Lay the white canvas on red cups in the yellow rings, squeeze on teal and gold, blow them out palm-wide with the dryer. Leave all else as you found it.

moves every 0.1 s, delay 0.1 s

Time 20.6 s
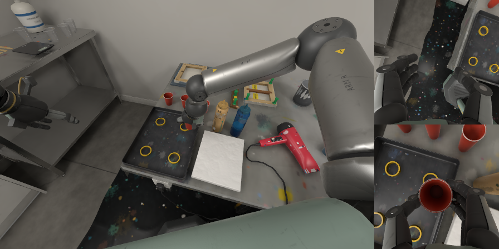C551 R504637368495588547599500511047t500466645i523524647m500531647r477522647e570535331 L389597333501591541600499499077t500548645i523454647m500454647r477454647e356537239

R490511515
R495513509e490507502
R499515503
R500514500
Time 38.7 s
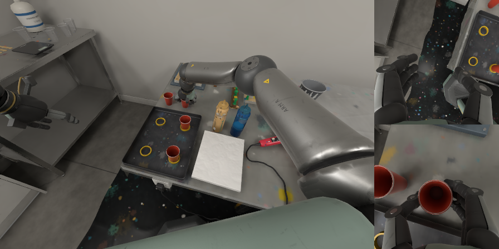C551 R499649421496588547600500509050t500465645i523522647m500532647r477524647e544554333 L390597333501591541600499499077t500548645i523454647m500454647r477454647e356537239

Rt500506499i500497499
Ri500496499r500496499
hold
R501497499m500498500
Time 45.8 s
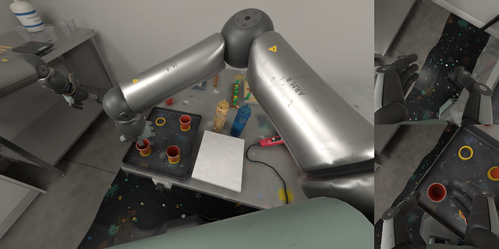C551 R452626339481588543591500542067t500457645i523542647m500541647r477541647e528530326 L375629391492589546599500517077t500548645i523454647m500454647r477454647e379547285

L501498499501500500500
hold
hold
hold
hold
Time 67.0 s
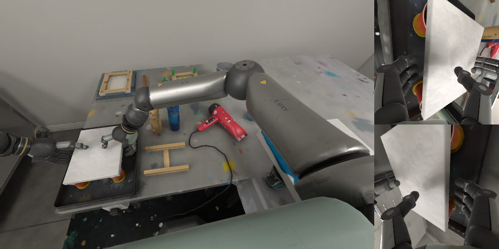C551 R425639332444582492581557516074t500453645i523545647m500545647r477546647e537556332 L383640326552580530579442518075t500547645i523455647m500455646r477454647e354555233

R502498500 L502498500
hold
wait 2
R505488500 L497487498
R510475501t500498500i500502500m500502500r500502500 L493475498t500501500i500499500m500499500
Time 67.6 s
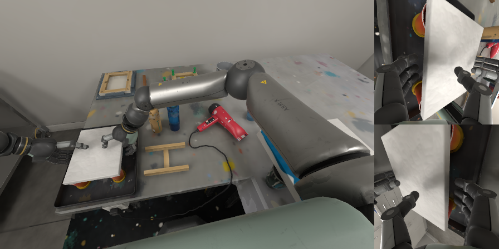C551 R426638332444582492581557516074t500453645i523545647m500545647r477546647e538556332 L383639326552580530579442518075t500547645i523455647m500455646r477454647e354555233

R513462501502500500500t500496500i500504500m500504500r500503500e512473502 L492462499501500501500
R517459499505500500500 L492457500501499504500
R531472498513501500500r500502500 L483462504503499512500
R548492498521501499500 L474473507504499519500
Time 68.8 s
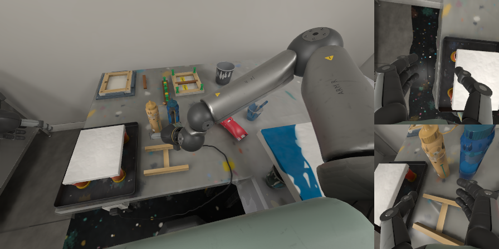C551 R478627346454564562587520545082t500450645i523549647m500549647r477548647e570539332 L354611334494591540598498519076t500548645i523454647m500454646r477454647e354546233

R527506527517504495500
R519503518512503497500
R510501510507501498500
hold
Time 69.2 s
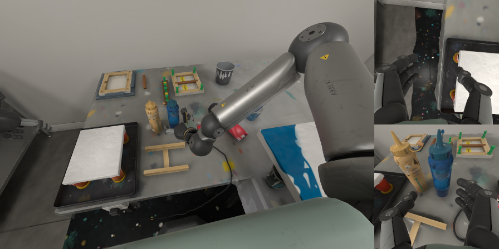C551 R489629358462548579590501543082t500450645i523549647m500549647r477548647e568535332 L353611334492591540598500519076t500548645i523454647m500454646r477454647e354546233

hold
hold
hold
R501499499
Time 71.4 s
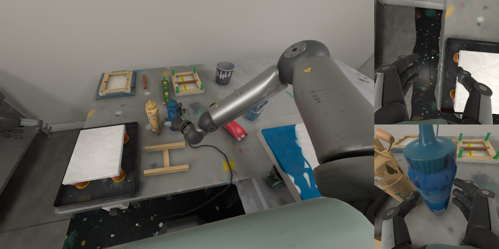C551 R484638376462547580590500543067t500456645i523541647m500540647r477541647e569545333 L353611334492591540598500519076t500548645i523454647m500454646r477454647e355546233

Rt500505500i500495500m500495500r500495500
Rt500505500i500495500m500495500r500495500
Rt500505500i500495500m500495500r500495500
Rt500505500i500495500m500495500r500495500
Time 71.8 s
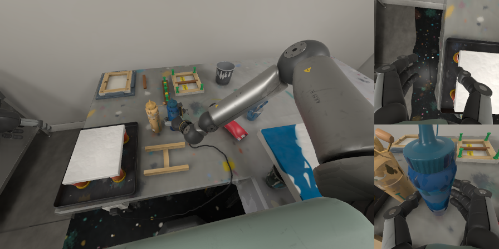C551 R484638376462547580590500543056t500461645i523535647m500535647r477535647e568545333 L353611334492591540598500519076t500548645i523454647m500454646r477454647e354546233

Rt500505500i500495500m500499500r500495500
Rt500499500i500495500r500499500
Rt500503500i500499500m500498500r500499500
Rt500507499i500498499m500496499r500497499
Rt500511498i500497499m500495499r500495499
Rt500510498i500496499
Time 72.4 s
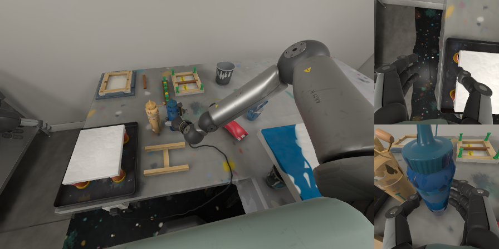C551 R484638376462547580590500543050t500464645i523532647m500532647r477532647e568545333 L353611334492591540598500519076t500548645i523454647m500454646r477454647e354546233

Rt500510498i500495499m500495499r500495499
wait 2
R502489496
R504477492
R506465484500500502500
R505459475499498504500
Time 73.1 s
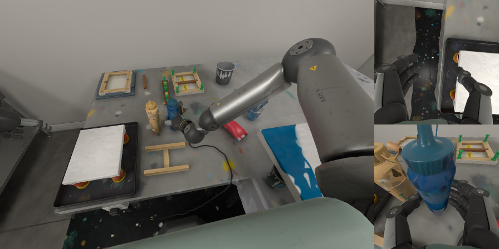C551 R485633374462547579590500543049t500465645i523531646m500532647r477532647e572544332 L353611334492591540598500519076t500548645i523454647m500454646r477454647e355546233

R495463466495494509500e531491491
R483472462492490515500e529501492
R476478459490487519500e526510493
R472479458489486521500e523521493
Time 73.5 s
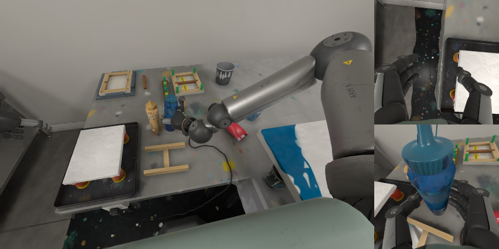C551 R482619361449547572585515550049t500465645i523531646m500532647r477531647e584540329 L353611334492591540598500519076t500548645i523454647m500454646r477454647e354546233

R468479460489485521500e514521496
R465481463488484519500
R458483467486483518500
R453485472484483516500
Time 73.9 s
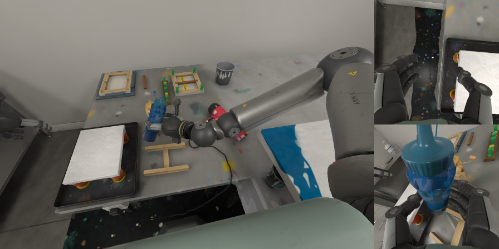C551 R467611343423539551564547561049t500465645i523531646m500532647r477532647e590547327 L353611334492591540598500519076t500548645i523454647m500454646r477454647e354546233

R449487478483482515500e474505510
R447488481483481513500e467506510 Le500501502
R447489482484481512500e462512509
R447489482483482512500e458517509
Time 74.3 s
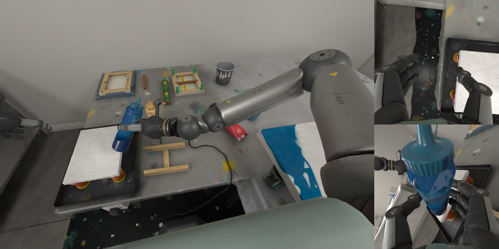C551 R445605332407529520535572559049t500465645i523531646m500532647r477532647e580550331 L353611334492591540598500519076t500548645i523454647m500454646r477454647e354546233

R446489481483482512500
R447490482483482512500
R447490482483482512500
R447490482483482512500
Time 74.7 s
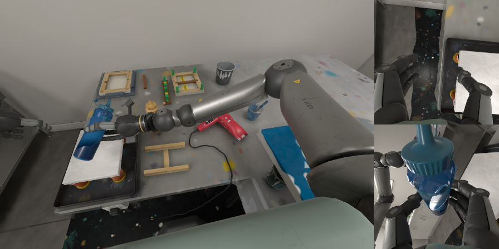C551 R422600324402514488507589544049t500465645i523531646m500532647r477532647e562559334 L353611334492591540598500519076t500548645i523454647m500454646r477454647e355546233

R447490481482482512500
R451491481481484510500
R467494479478488503500
R486498479475493495500
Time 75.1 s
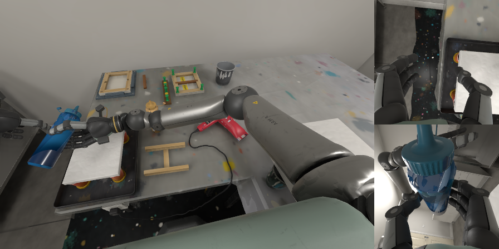C551 R399596316408491461483597517049t500465645i523531646m500532647r477532647e537576328 L353611334492591540598500519076t500548645i523454647m500454646r477454647e355546233

R498500480474495491500
R502501481474496489500
R502502488474496488500
R500503496474496488500
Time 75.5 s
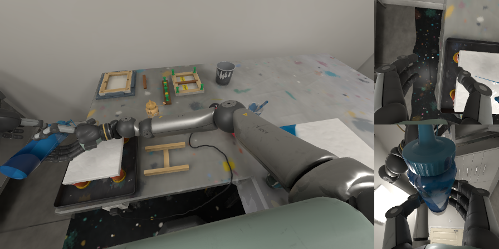C551 R395596307411486458495597477049t500465645i523532646m500532647r477532647e534584325 L353611334492591540598500519076t500548645i523454647m500454646r477454647e355546233

R499503504474496488500e497508495
R498502510474495488500
R497502514474495488500
R496502516475496488500
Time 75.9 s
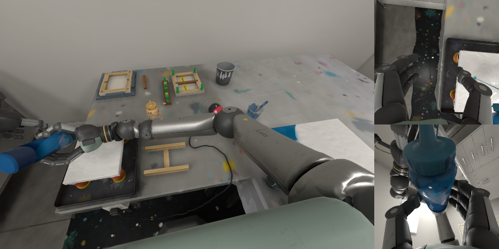C551 R394598309411486458515580442049t500465645i523532646m500532647r477532647e534589323 L353612335492591540598500519076t500548645i523454647m500454646r477454647e355546233

R496502516478496489500
R497501514481497491500
R497500510486498493500
R498500507490498495500
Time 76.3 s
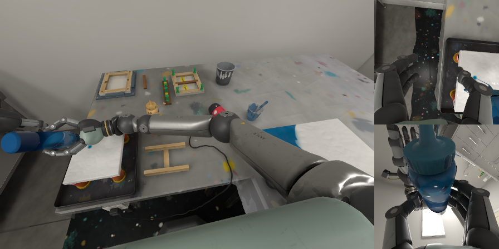C551 R392600316411486458530552420049t500465645i523532646m500532647r477532647e531591321 L353612334492591540598500519076t500548645i523454647m500454646r477454647e355546233

R500499504495499497500
hold
hold
hold
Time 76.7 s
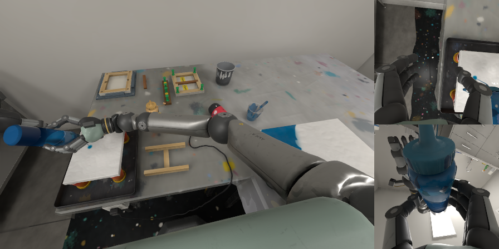C551 R391600318411487457534542416049t500465645i523532646m500532647r477532647e530591320 L353612334492591540598500519076t500548645i523454647m500454646r477454647e355546233

hold
hold
hold
Rt500515497i500491498m500491498r500492498
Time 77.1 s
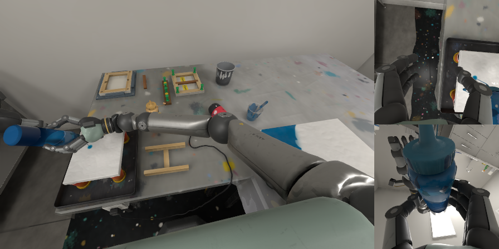C551 R391600318410487457534542416049t500465645i523532646m500532647r477532647e530591320 L353612334492591540598500519076t500548645i523454647m500454646r477454647e355546233

Rt500523494i500487497m500487497r500487497
Rt500524493m500486497
Ri500487497r500487497
R501499501i500486497m500486497
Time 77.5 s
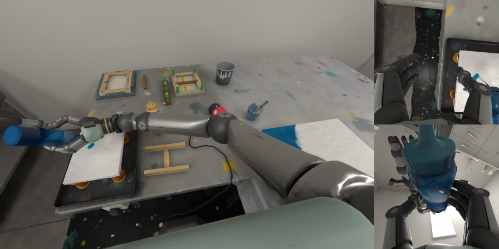C551 R391600318410487457534542416048t500466644i523531646m500531646r477531646e530591320 L353612334492591540598500519076t500548645i523454647m500454646r477454647e355546233

R502499502
R502498503
R502498504
R501499504
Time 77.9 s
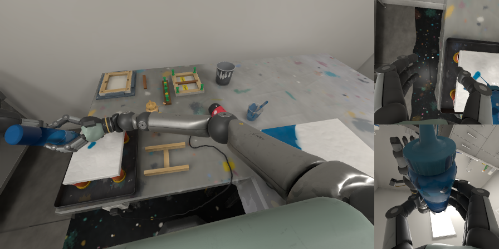C551 R391600319411487457534542416047t500467644i523531646m500531646r477531646e529591320 L353612334492591540598500519076t500548645i523454647m500454646r477454647e355546233

R501499503
R502498503
R502498504
R502498504
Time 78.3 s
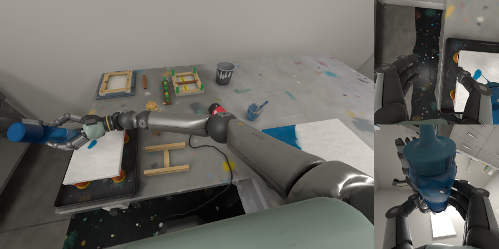C551 R391600321411487457534542416047t500467644i523531646m500531646r477531646e529591320 L353612334492591540598500519076t500548645i523454647m500454646r477454647e355546233

R502498503
R502499503
R502499504
R501498504
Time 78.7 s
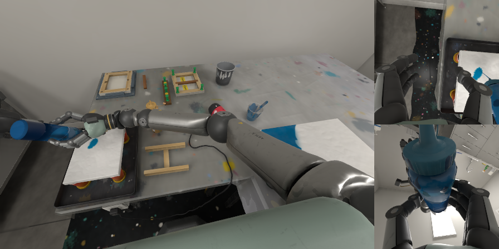C551 R392600323410487457534542416047t500467644i523531646m500531646r477531646e528590320 L353612334492591540598500519076t500548645i523454647m500454646r477454647e355546233

R501498503
R502498503
R502499504
R502499504
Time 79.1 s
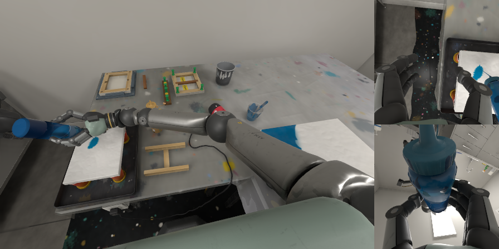C551 R392600325411487457534542416047t500467644i523531646m500531646r477531646e528590320 L353612334492591540598500519076t500548645i523454647m500454646r477454647e355546233

R502498503
R502498503
R502498503
R502499504
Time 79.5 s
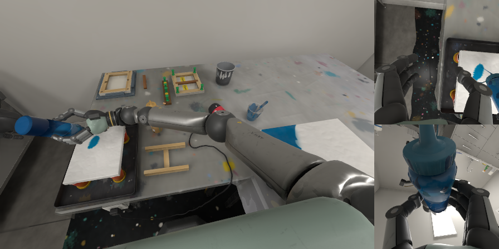C551 R392600327411487457534542416047t500467644i523531646m500531646r477531646e527589320 L353612334492591540598500519076t500548645i523454647m500454646r477454647e355546233

R502499504
R502498503
R501498503
R501499503
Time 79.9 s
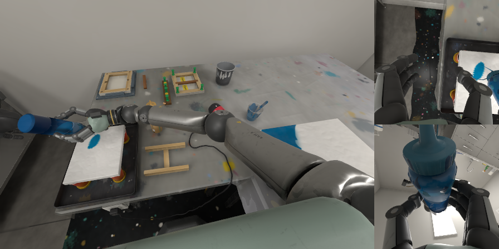C551 R392600329410487457534542416047t500467644i523531646m500531646r477531646e527589320 L353612334492591540598500519076t500548645i523454647m500454646r477454647e355546233

R502499503
R502498503
R502498503
hold
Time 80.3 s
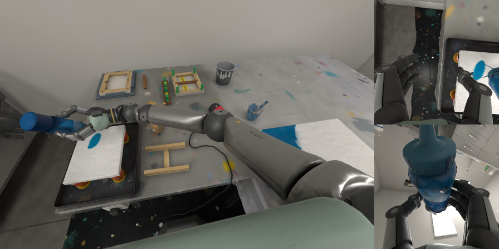C551 R392600331410487457534542416047t500467644i523531646m500531646r477531646e526588320 L353612334492591540598500519076t500548645i523454647m500454646r477454647e355546233

hold
hold
hold
hold
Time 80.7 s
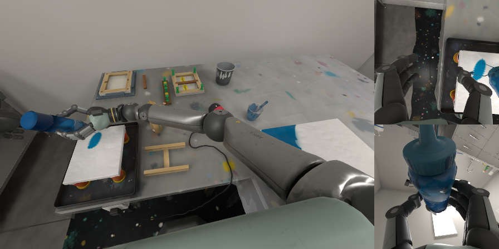C551 R392600331410487457534542416047t500467644i523531646m500531646r477531646e525588320 L353612334492591540598500519076t500548645i523454647m500454646r477454647e355546233

hold
hold
R502497500t500518495i500489498m500489498r500489498
Rt500515497i500491499m500491499r500491499
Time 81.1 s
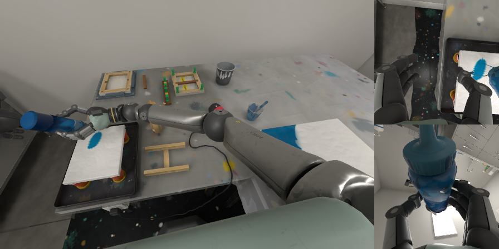C551 R392600331410487457534542416047t500467644i523531646m500531646r477531646e525588320 L353612334492591540598500519076t500548645i523454647m500454646r477454647e355546233

R501497499t500512498i500492499m500492499r500493499
R501498498500500501500t500510498i500492499
R503497495504501502500t500509499i500493499m500492499r500494499
R504498492509502504500m500493499
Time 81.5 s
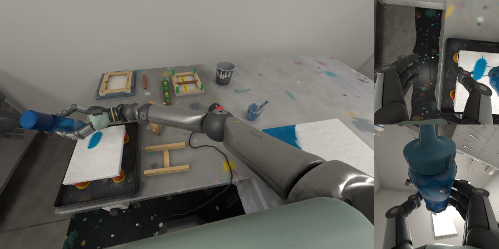C551 R392600332411486458533542416048t500466645i523531647m500532647r477531646e525588320 L353612334492591540598500519076t500548645i523454647m500454646r477454647e355546233

R506497488514502507500t500509499i500494499m500494499r500495500
R506496485518503509500t500509499i500495499
R507496482522504510500m500495499r500496499
R507495479525504512500t500508498r500496499
